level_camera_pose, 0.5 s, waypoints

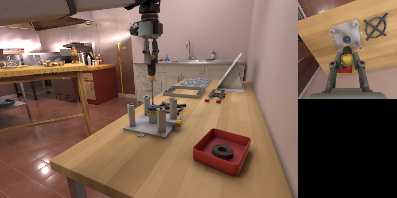R 8 35 652, 0 100 0, 65 0 76, 32. Base. Camera 311, -1 28 96, 100 4 0
R502509413500600500565500576032 B500500500

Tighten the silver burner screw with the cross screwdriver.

R502508413500600500451500587000
